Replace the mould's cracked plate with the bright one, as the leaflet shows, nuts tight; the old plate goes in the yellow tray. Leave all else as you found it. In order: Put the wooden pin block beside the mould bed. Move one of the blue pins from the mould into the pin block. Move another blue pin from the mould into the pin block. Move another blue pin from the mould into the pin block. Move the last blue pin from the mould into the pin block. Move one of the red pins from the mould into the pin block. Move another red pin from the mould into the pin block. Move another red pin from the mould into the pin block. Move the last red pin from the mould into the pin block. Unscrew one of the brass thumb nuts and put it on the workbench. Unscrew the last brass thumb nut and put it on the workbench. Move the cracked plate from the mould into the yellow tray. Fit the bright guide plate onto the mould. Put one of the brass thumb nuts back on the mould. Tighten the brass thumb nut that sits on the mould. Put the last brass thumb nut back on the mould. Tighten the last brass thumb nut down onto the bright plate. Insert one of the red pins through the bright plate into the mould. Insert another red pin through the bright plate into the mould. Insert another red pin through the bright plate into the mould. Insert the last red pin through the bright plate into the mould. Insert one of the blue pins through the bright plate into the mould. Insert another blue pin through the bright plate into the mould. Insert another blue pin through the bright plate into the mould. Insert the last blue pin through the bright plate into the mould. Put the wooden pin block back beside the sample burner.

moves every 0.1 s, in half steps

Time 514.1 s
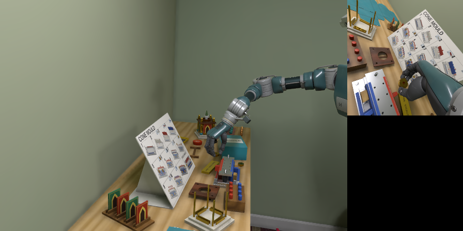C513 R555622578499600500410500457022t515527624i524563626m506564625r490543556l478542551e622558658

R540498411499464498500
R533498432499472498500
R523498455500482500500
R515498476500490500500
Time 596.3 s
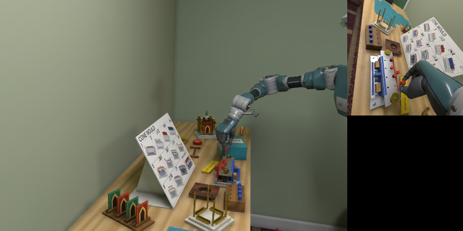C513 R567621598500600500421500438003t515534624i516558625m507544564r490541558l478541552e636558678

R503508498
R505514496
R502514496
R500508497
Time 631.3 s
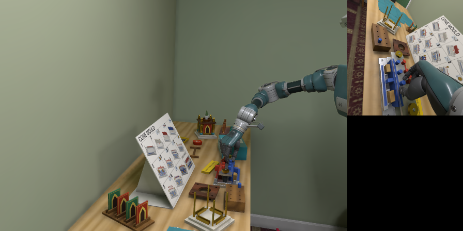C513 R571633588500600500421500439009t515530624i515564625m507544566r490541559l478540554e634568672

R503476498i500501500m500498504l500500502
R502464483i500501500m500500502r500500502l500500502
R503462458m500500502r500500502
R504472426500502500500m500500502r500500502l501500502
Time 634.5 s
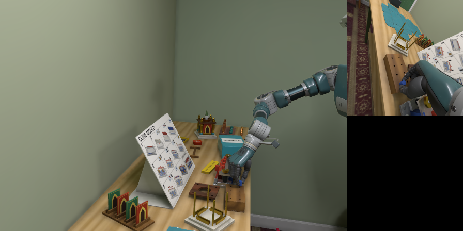C513 R573635540500600500418500443003t515533624i516558625m506544571r490540563l479539557e620576633

R503418508t500507498i501494498m500500497r500500497l500500498e489468519
R503412530m500500497l500500498
R504430565500498500500i501493498m500500497r500500497l500501498
R502456594m500500497
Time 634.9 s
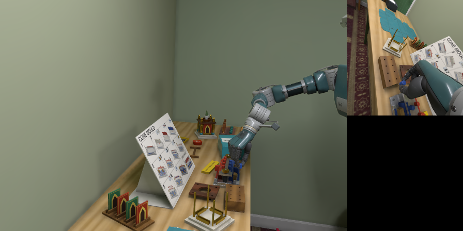C513 R573620549500600500418500443003t515533624i516558625m506544568r490540560l479540554e619569641

R502480612500496500500
R505496615m500500497r500501498l500501498
R505500615500496500500
R504500613500496497500
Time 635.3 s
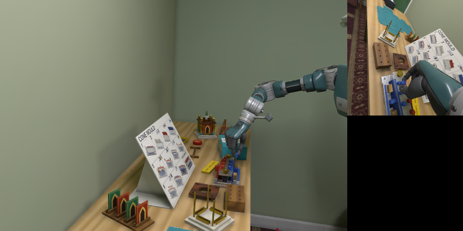C513 R573619574499600500419499441003t515533624i516558625m506544565r490541558l478541552e626565662

R504500613502496499500m500501499r500502499
R503502606500496500500
R504506590500496500500
R502512562
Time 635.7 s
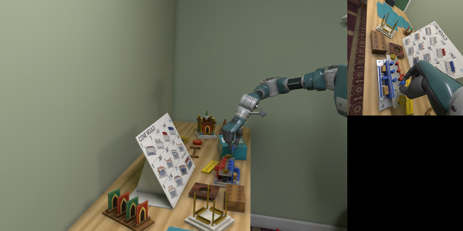C513 R574619595500600500421499439003t515533624i516558625m506545564r490542557l478541552e637561678

R502520526
R502524503
R500516497
R502508499
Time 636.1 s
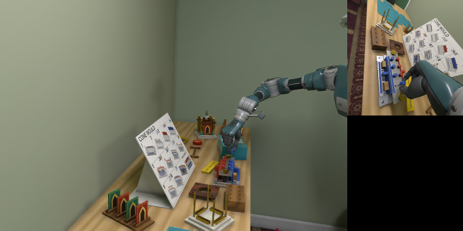C513 R573623597500600500421500438003t515533624i516558625m506545564r490542557l478541552e639562679

hold
hold
hold
R504508495
R507516492
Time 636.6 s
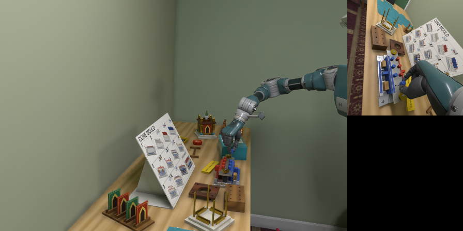C513 R574624597500600500421500439003t515533624i516558625m506545564r490542557l478541552e639562679

R505516494
R500508497
hold
hold
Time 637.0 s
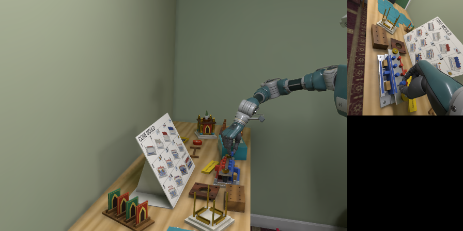C513 R574627596500600500421500438003t515533624i516558625m506545564r490542557l478541552e639564679

hold
R500502497
R497506500
R497510500
R500510500
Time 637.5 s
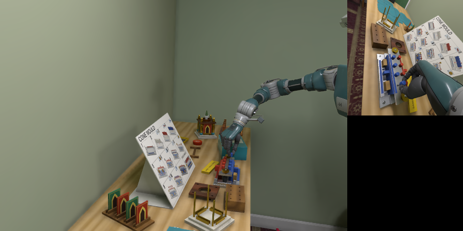C513 R573628596500600500421500439003t515533624i516558625m506545564r490542557l478541552e639564678

R503510498
R503510498
R503512498
R503512498
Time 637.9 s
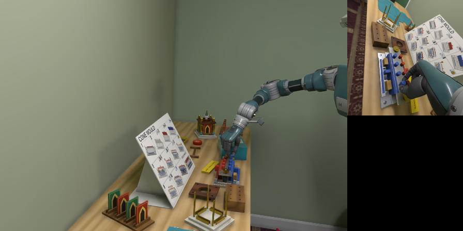C513 R573631596500600500421500438003t515533624i516558625m506545564r490542557l478541552e639565678

R504510499
R503510500
R503508500t500503499i500497499
R503506498t501500500i500499500
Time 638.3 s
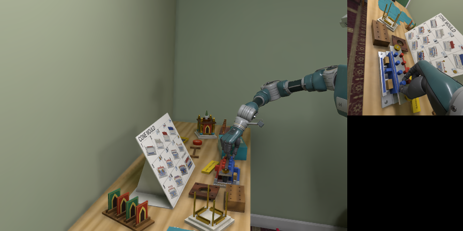C513 R573633596500600500421500439004t515533624i516558625m506545564r490542557l478541552e639566678

R502504496t500499500i500501500
Rt500499500i500502500
Rt500498500i500502500
Rt500497500i500503500
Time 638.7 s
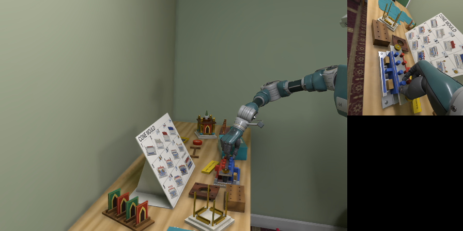C513 R573633596500600500421500439007t515531624i516560626m506545564r490542557l478541552e639567678

Rt500497500i499505500m500500501r500500501l500500501
Rt500499500m500501503r500500503l500499504
Rm500499507r500500504l500499503
R502490499m500499505r500500504
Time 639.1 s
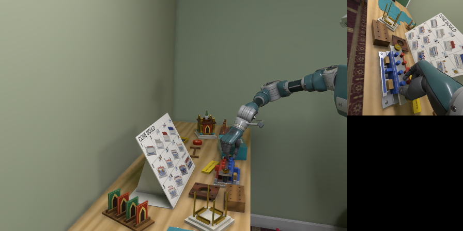C513 R573633596500600500421500439011t515529624i515565626m506544569r490542561l478540555e639567678

R502474499m500501503r500497504l501499503
R501452492500502500500t500499500m500500502r500498504
R500436480501506502500m500500502r500499503l501499503
R500442467502510503500l500500502
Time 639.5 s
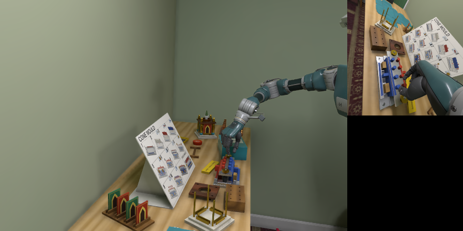C513 R573623594499600500419499441011t515528624i515565626m507544572r490540565l479539558e638564678

R499468463504512502500m500500502r500500501
R500490470503510500500l500500501
R501498484
Rm500499501
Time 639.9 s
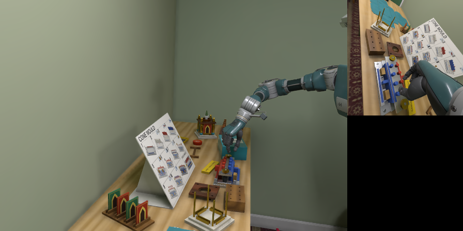C513 R573621589499600502416500445012t515528624i515565626m507544573r490540566l479539559e635564674

hold
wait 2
Ri500501500
Rt500496501i500506501m499500504
Rt500484502i501519502m499503521
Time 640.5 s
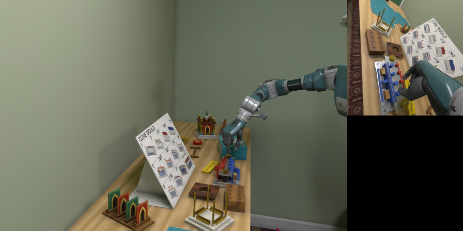C513 R573621589499600502416500445015t515526625i515569626m506543577r490540566l479539559e635564674

Rt500470501i504530501m498525542
Rt500467498i507532498m499549545
Rt500476496i506521496m501559526
Ri505510497m502537507
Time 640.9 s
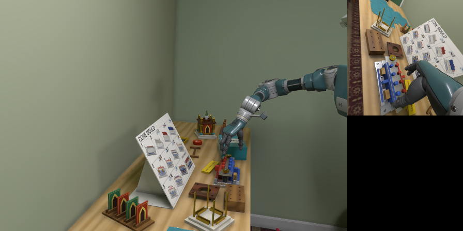C513 R573621589499600502416500445093t515491624i522602626m505597626r490540566l479539559e635564674

Rt500495499m501518500
Rm501505500
hold
hold
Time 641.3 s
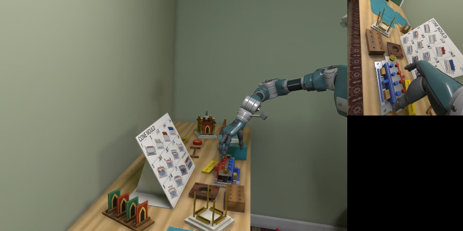C513 R573621589499600502416500445096t515488623i524603625m507606626r490540566l479539559e635564674

R500502480501506502500t500503501i500499500m500497500
R498506461504514502500t500505501i500496500m500495499
R496514432507522502500t500504501i500498500m500496500
R493518412508530504500t500505501m500495500
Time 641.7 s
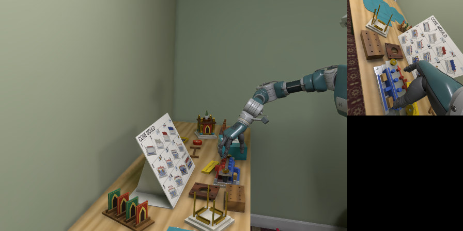C513 R572623580498600505411501455091t515492624i523595627m507602625r490540566l479539559e630567667

R493520395508536504500t500505500m500495500
R490518392509538506500t500504500i501504498
R490520389511538504500t500501500i501507498m500499500
R490522389510538503500t500506501i500503499m500497500r500500498l500501498e467512352
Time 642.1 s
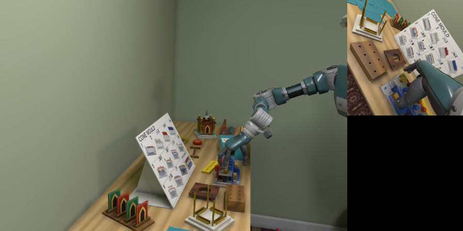C513 R569627558498599512402501481086t515497624i524597627m506597625r490540566l479539559e620573641

R490522389510538503500t500501500i500503498m500499500r499500500l500501500e469484345
R489518393510538503500t500499500r500500501l500500501e481472341
R488516396510536503500i501504498m500501500
R491516403508532501500i501504498
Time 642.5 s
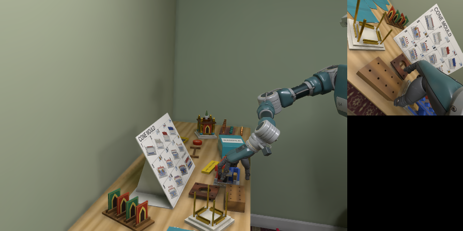C513 R567632536502598519400500508084t515497625i523595627m506596625r490540566l478539560e617570609

R495514428506524501500i500504498
R498508454503516500500i500504498
R498504481501508502500t500503500i500507498m500498500r500500499l500500499
Rt500507501i500505499m500496500r500500497l501500497
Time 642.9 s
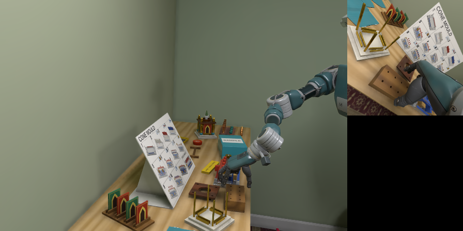C513 R566633528504598521402500518083t515498625i523597627m506595625r490540566l478539559e622569590

hold
R501498502500500500500t500497499i500505498m500502500r500500501l500500501
Rt500495499i500500499
Ri500500499l500500502
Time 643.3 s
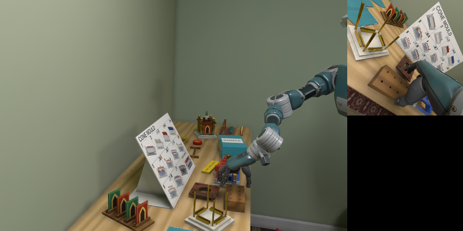C513 R566633528504598521402500518083t515498624i523597627m506596625r490540566l479539559e622569590

Ri501501499
R503500500i501503498
Ri501504498
R504500502t500501500i500508498
Rt500506501i500506498m500497500r500500499l500500499
R502500503t500507501i500503499r500500497l500500497
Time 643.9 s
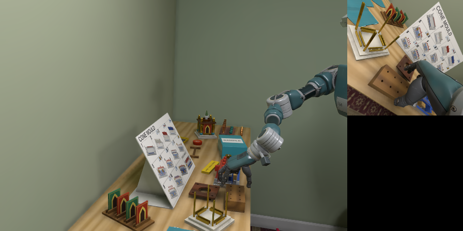C513 R566633528504598521402500518084t515499625i523600626m506596625r490540566l479539559e622570590

Rm500497500l501500497
Rt500495499i500497499m500503500r500500501l500500501
R503508500l500500502
R507524502
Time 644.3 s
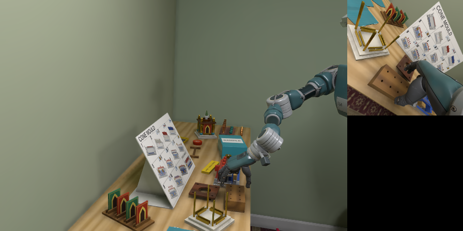C513 R566634528504598521402500518082t515499625i523597625m506596625r490540565l479539559e622570590

R507538502l500500501
R504540502
R503536500
R503530500
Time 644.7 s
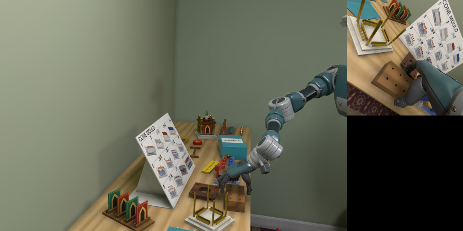C513 R567642528504598521402500518085t515497624i523597625m506597625r490540566l479539560e624573588

R503522500t500506500i500493500m500495500
R501512502
R503504500t500505500i500493500m500495500
Rt500505500i500493500m500495500
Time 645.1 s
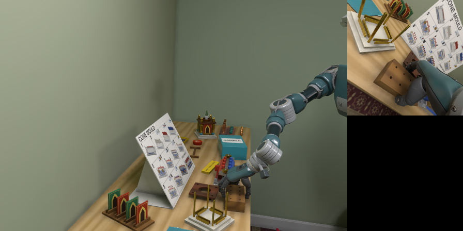C513 R567645528504598521402500518073t515503624i523590625m506592625r490540566l479539560e625574587

Rt500505500i500493500m500495500
Rt500501500i500499500m500495500
Ri500498500m500499500
Rt501511501i500493501m500496500r500500499l500500499
Rt501522499i499488500m500492499r500500497l501500497
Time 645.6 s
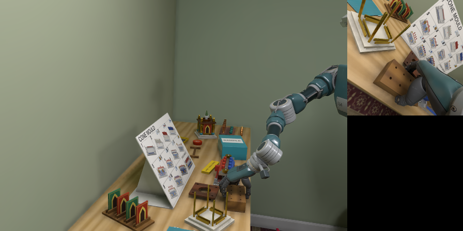C513 R567645528504598521402500518069t515504624i524587625m506588625r490540566l478539559e625574587

R501498502t502530497i499485499m500488498
Ri499485499r500500497l501501497
Rm499488498r500500497l501500497
Rl500500498
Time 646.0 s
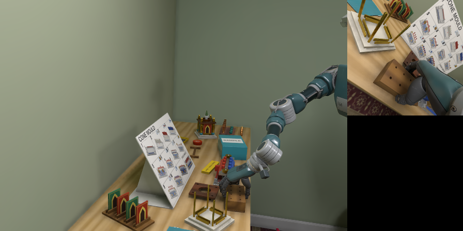C513 R567645528504598521402500518066t515506625i524587625m506587625r491540561l479539555e625574587

Rr500500497l500500498
R501494502
R503480500r499501497l500501498
R503462500
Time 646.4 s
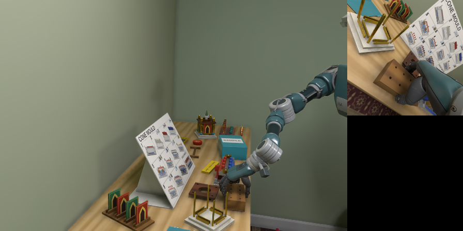C513 R567643528504598521402500518066t515506625i524587625m506587625r490541558l479540553e625574588

R501444502
R500432507r500501499l500501499e480478523
R500428513
R499430521e476466534
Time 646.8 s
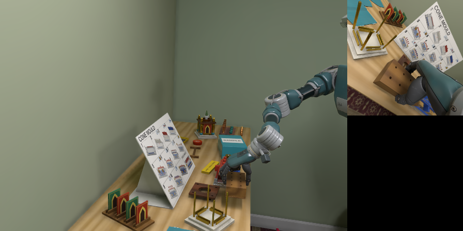C513 R567630530504598521402500518066t515506625i524587625m506587625r490542557l478541552e621569593

R496434531500498500500t501528496r500501499l500501499e470454540
R496440541
R492450562500496500500
R489456581500494500500
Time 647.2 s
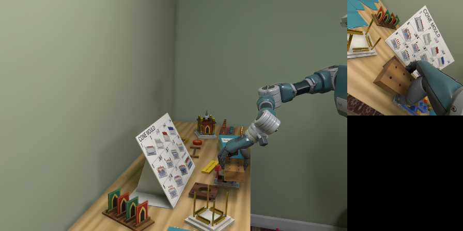C513 R565619540503598521401499516066t515506624i524587625m506587625r490542556l478542551e615562604

R485472599502494499500
R484486608500494497500
R484498611499492498500
R484502611500492500500e510500608
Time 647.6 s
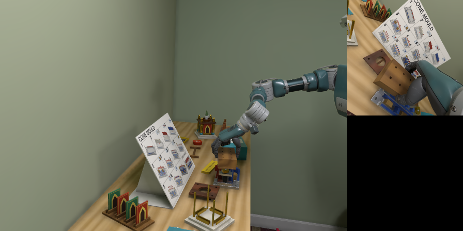C513 R561617563502598520401500511066t515506624i524587625m506587625r490542556l478542551e613558627

R484506611500494500500e518504602
R484508611502494499500
R484506611500492500500
R484506608500492500500
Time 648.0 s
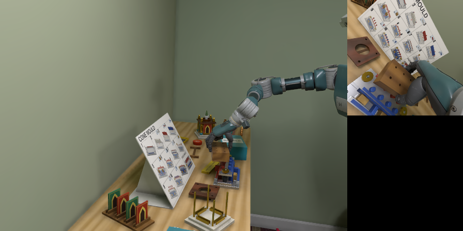C513 R557618586501598520400500505066t515506624i524587625m506587625r490542556l478542551e617558648

R484504608500494500500
R484504608500494500500
R484504611500492500500
R484506611501492502500
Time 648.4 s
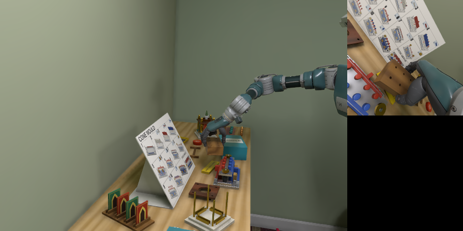C513 R553620610500598521400500500066t515506624i524587625m506587625r490542556l478542551e625556665

R483506609501494502500
R484506608500494500500
R484504608500494500500
R485504609500492500500
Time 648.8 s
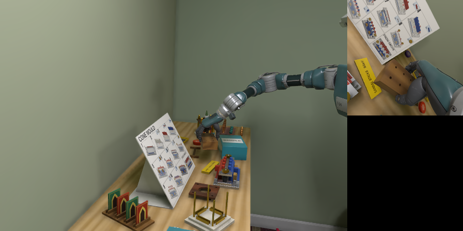C513 R549622633499598521400500495066t515506624i524587625m506587625r490542556l478542551e634554677

R484504611500492500500
R484504611500494500500t500527497m500488498r500501500
R484504608501494502500
R487506601501494502500
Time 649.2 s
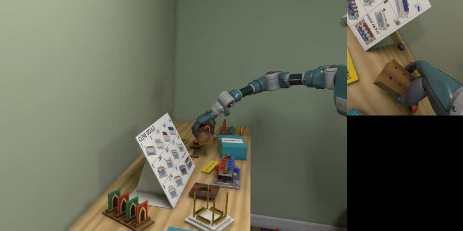C513 R545623656498598521400500490066t514506624i524587625m506588625r490543556l478542551e642552685

R489512581501494502500
R493520556500496500500
R497530525
R499532506
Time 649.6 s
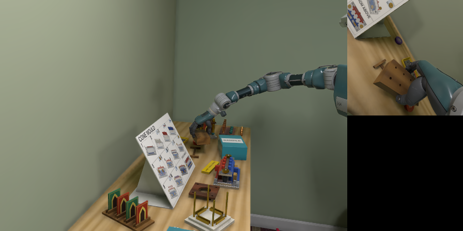C513 R544629667498598520401500488066t514506624i524587625m506588625r490543556l478542551e644553686

R502522496t502528497
R505510496
hold
hold
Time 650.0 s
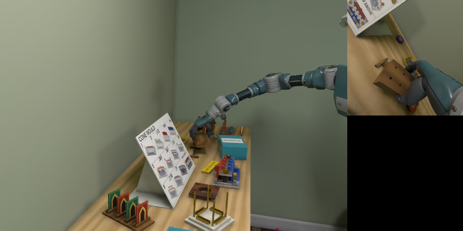C513 R544632666498598521401500488066t514506624i524587625m506588625r490543556l478542551e643555685

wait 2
Rt503528497
hold
R501496494
hold
